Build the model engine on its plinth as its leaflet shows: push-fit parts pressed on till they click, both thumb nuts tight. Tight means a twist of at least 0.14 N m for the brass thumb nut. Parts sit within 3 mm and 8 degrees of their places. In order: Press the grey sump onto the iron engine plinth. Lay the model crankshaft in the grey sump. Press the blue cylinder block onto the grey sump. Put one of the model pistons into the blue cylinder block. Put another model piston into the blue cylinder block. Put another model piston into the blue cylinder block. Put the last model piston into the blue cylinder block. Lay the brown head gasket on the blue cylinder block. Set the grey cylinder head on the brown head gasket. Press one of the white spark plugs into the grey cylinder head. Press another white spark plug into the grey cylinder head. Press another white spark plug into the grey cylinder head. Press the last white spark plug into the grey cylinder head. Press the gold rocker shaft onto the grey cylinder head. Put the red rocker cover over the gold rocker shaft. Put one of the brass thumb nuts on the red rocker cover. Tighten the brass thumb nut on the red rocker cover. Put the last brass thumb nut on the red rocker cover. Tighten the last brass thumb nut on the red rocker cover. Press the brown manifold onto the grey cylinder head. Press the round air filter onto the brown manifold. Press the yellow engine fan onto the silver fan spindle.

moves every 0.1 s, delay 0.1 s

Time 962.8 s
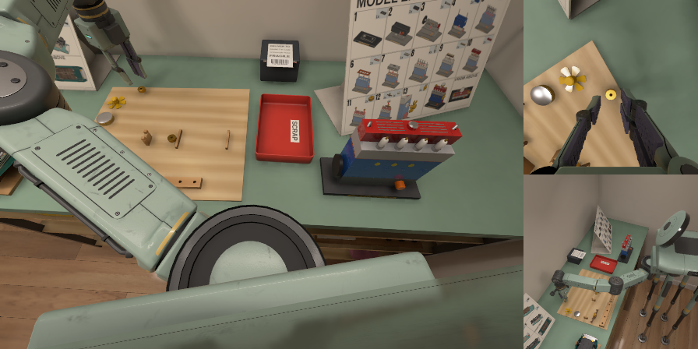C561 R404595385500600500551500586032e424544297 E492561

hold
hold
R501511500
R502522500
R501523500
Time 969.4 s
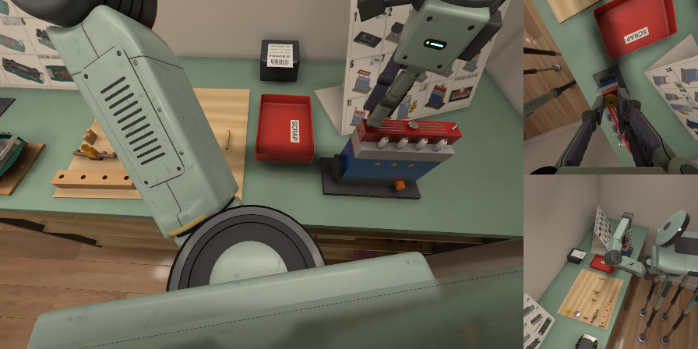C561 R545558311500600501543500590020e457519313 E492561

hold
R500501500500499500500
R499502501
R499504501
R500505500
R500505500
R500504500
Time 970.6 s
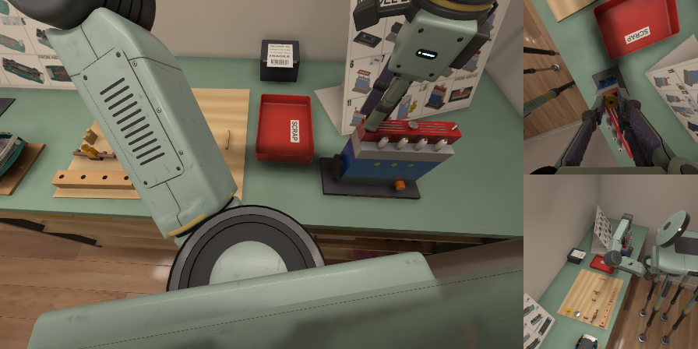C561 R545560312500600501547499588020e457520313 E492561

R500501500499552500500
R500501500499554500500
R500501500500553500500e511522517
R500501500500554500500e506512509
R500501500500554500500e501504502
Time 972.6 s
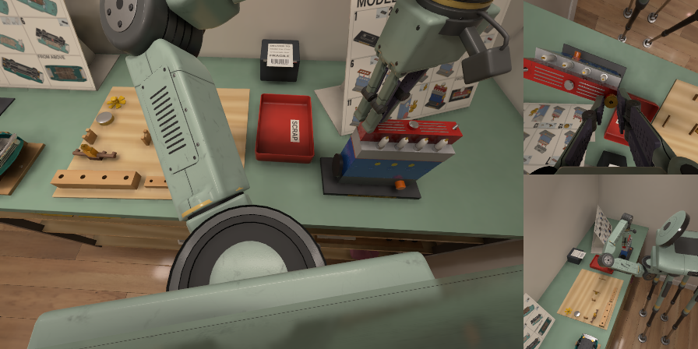C561 R545560312500600500402500480020e463535326 E492561

R499501499500553500500e500499499
R499501499500554500500e501502501
R499501499500553500500e500500500
R500501499500554501500e499497498
R500501499500553501500e503504503
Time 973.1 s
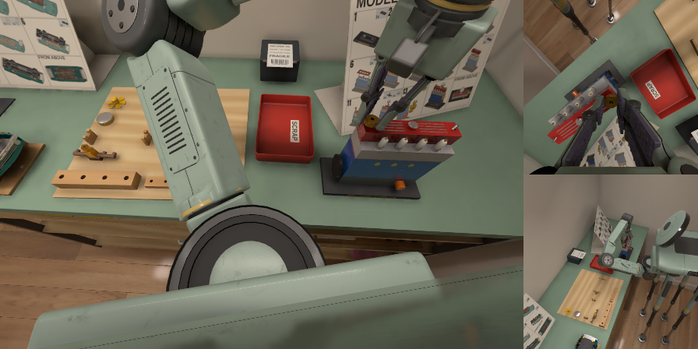C561 R545560312500600500432500573020e463536327 E492561

R499501500500550500510
R499501500500534500508
R500501500500510500500
R500500499500481500500e492485490
R500499499500457500500
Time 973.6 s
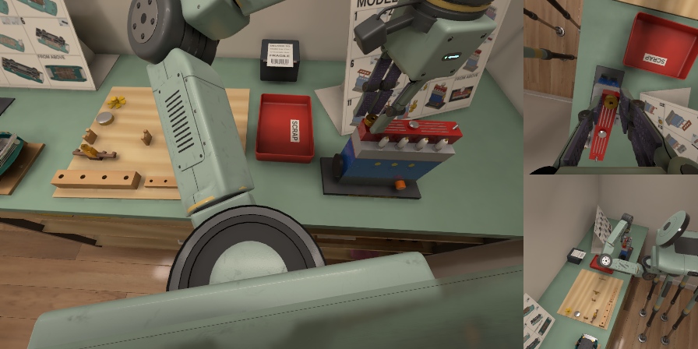C561 R544560311500600500479500598028e466541330 E492561

R500499500500446500500
R500500501500446500500e484466473
R500500500500446500500e489477481
R500500500500446500500e497494494
R500500500500445499500e500502501
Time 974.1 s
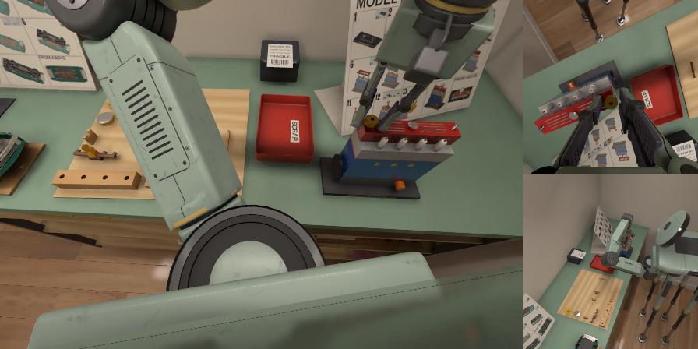C561 R544561311499600500407499536028e459526319 E492561

R500500500500444499500e500504503
R500500500500445500500e500503502
R500500500500445500500e500499499
R500500500500446500500e499499499
R500500500500445500500e500501501
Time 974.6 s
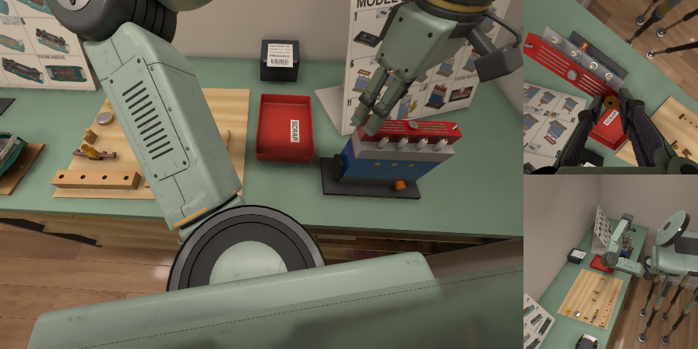C561 R544560311500600500422500437028e459526319 E492561

R500500500500445500500e501502502
R500500500500446500500e499498498
R500500500500445500500e498497497
R500500500500446500500e499500499
R500500500500446500500e500502501
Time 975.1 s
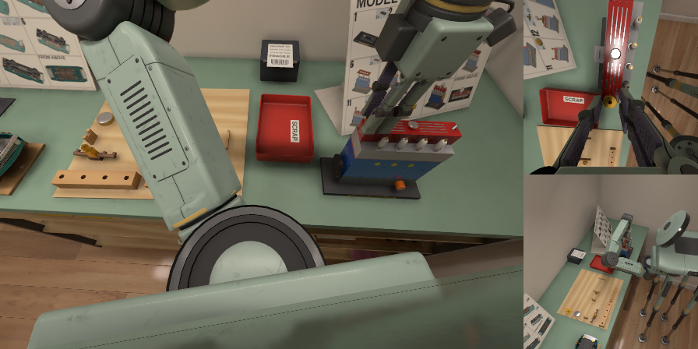C561 R544561312500600500515500401028e458526318 E492561

R500500500500445500500e501503502
R500500500500445500500e500499500
R500500500500445500500e499497498
R500500500500444500500e500499499
R500500500500446500500e501502501
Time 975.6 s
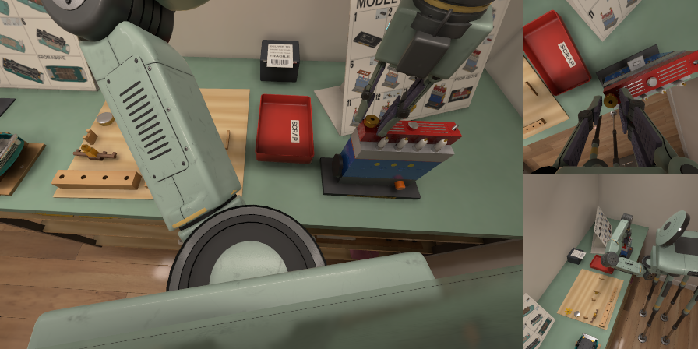C561 R544561311500600500593500464028e458525318 E492561

R500500500500446500500e501502502
R500500500500446500500e501501502
R500500500500444500500e500498499
R500500500500445500500e497490491
R500500500500445500500e496486487
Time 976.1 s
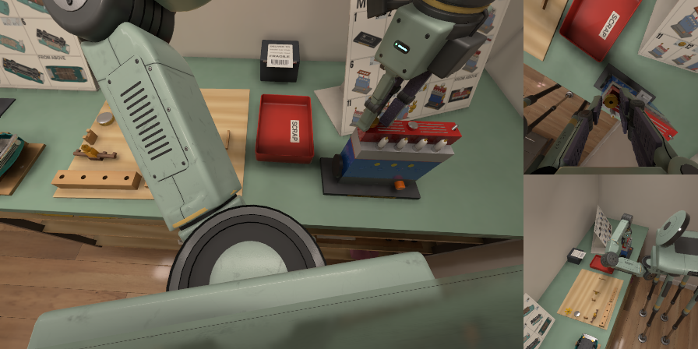C561 R544561312500600500585500553028e458526318 E492561

R500500500500450500487e496486486
R500500500500470500500
R500500500500492500500
hold
hold
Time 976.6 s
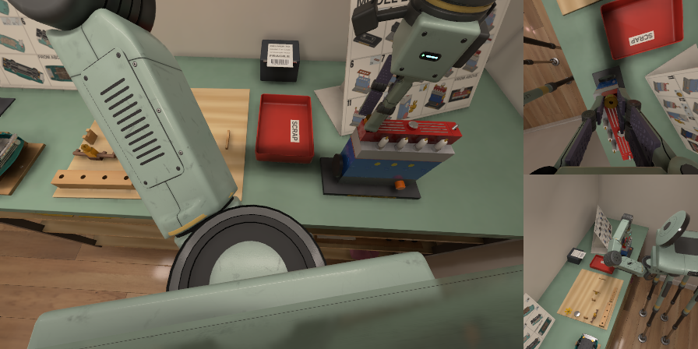C561 R545560312500600501533499594021e456520313 E492561

hold
R500501500500501500494
hold
hold
R500501500500523500500e505516516
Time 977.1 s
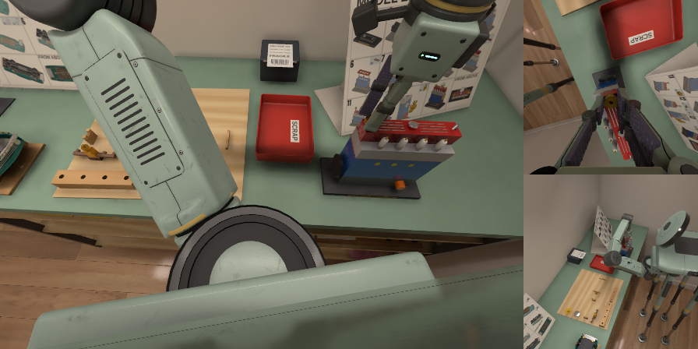C561 R545561312500600501534499594020e457520313 E492561

R500501500500545500500
R500501500499554500500e514535530
R500500500500555500500
R500501500500554500500e512522517
R500501500500555500500e504508506
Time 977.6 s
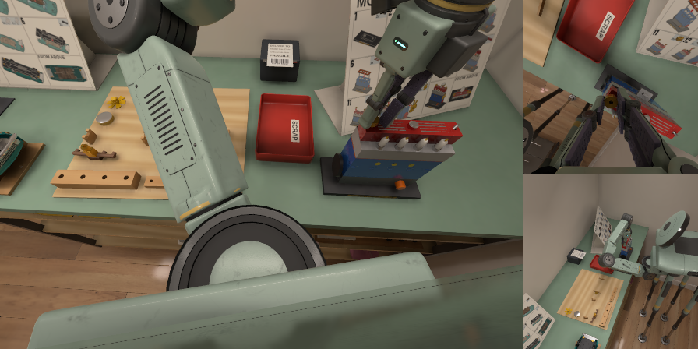C561 R544560312500600500593500536020e462533325 E492561

R500501499500554500500e499500500
R500500499500553500500e500500500
R500500499500554500500e500500500
R500500499500554500500e499499499
R500500499500555500500e501501501
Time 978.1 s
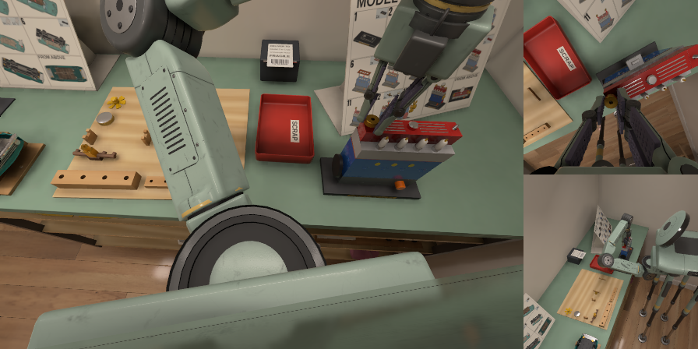C561 R544561312500600500580500439020e463536326 E492561

R500500499500555500500e502501501
R500500499500555501500e500498499
R500500499500554501500e499496498
R500500499499555500500e500500500
R500500499499554500500e501501501
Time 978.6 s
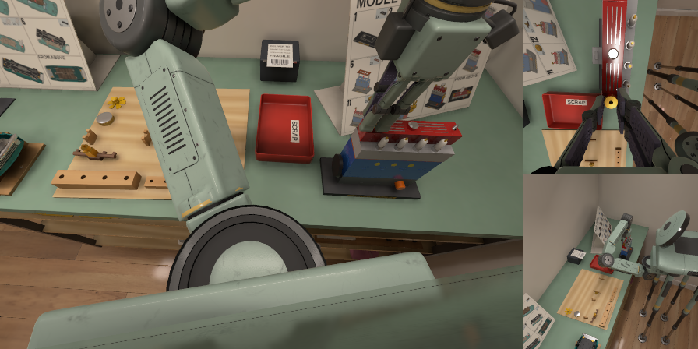C561 R544561312500600500489500401020e463535326 E492561

R500500499500555500500e500499499
R500500499500555500500e499497498
R500500499500554500500e501500500
R500500499500553500500e501500500
R500500499500555500500e499498499
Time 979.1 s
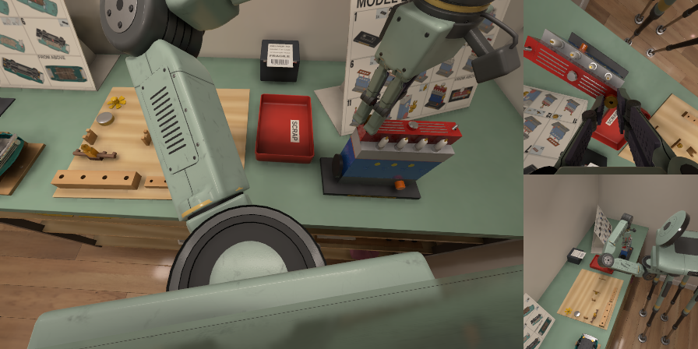C561 R545561312500600500409500458020e463535326 E492561

R499500499500555500500e501501501
R499500499500555501500e501501501
R499500499500553501500e500498499
R499500499500553500500e500500500
R500500499500554500500e501501501
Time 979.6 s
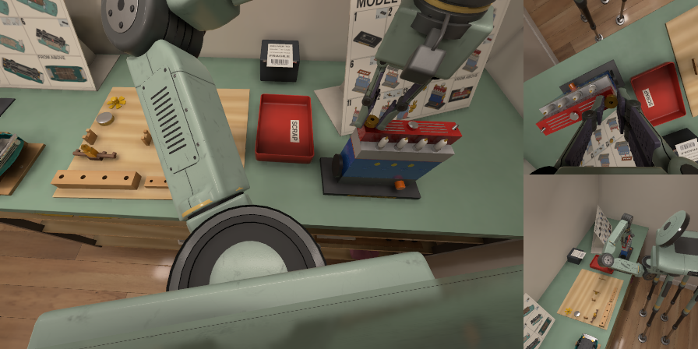C561 R545561312500600500417500556020e463536327 E492561

R500500500500555501500e502502502
R499500500500552501510e505507505
R499500500500533500508
R500500500500511500500
R500500499500481500500
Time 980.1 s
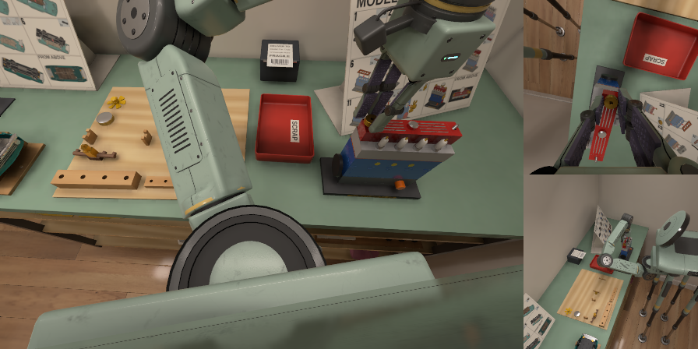C561 R544561312500600500484500599027e465539329 E492561

R500500499500457500500e484471479
R500499500500446500500
R500499501500444500500e488474478
R500500501500446500500e495490491
R500500500500446500500e499500500
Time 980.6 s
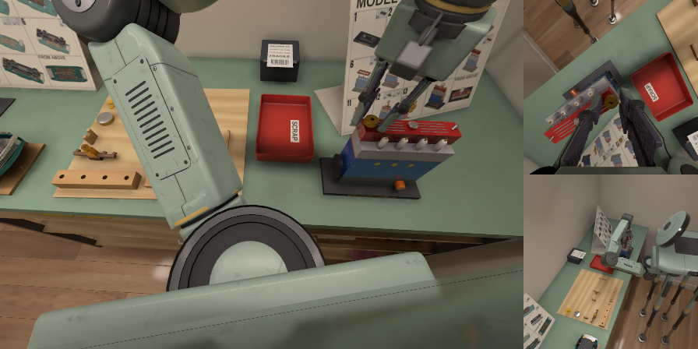C561 R545561312499600500421499562028e459527320 E492561

R500500500500445500500e498498498
R500500500500445500500e498498497
R500500500500445500500e499501500
R500500500500445500500e500503502
R500500500500445500500e499499499
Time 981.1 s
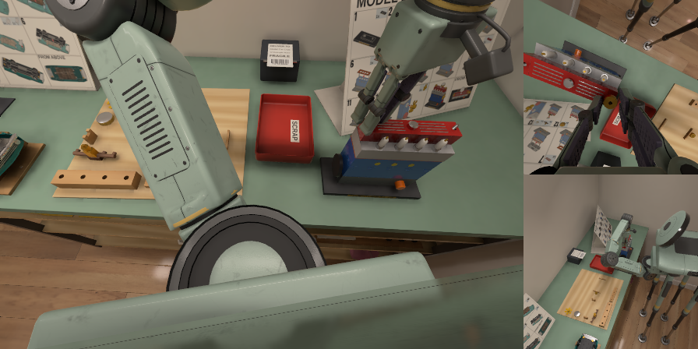C561 R544561312500600499411499455028e459526319 E492561

R500500500501445500500e498498498
R500500500501446500500e499500500
R500500500500445500500e500502502
R500500500500445500500e500503502
R500500500500446500500e500502501
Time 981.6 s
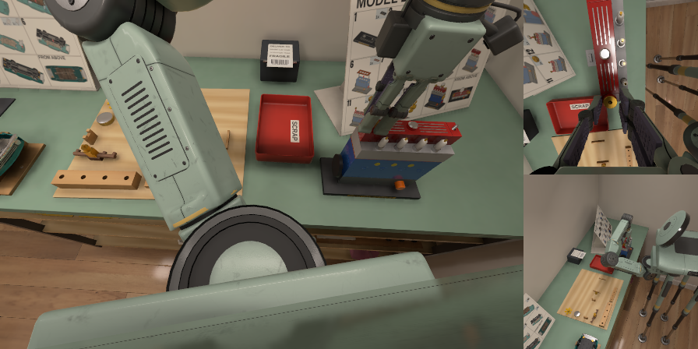C561 R544561312500600500494500400028e458526319 E492561

R500500500500445500500e499499499
R500500500500446500500e499499499
R500500500500445500500e500501500
R500500500500445500500e501502502
R500500500500446500500e501502502
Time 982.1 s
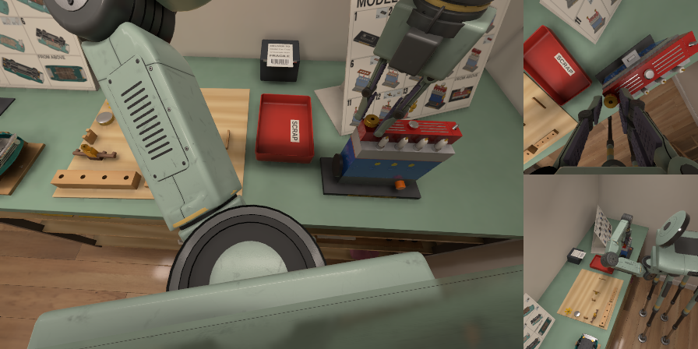C561 R544561312500600500577500437028e458526319 E492561

R500500500500445500500e499497498
R500500500500445500500e499497497
R500500499500445500500e500499499
R500500500500445500500e500499499
R500500500500445500500e500497498
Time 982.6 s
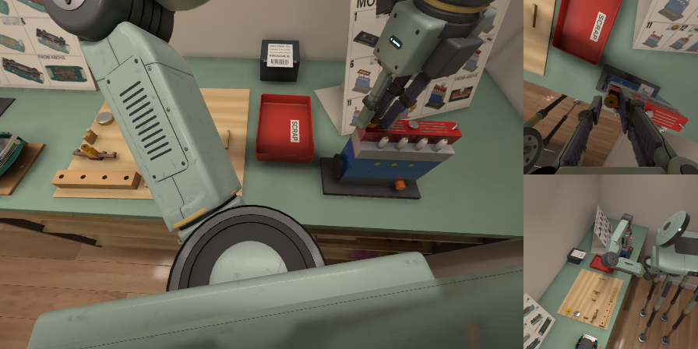C561 R544561311500600500590500544028e458526318 E492561

R500500500500445500500e496487488
R500500500500448500488
R500500500500471500500
R500500500500493500500
Re501504504
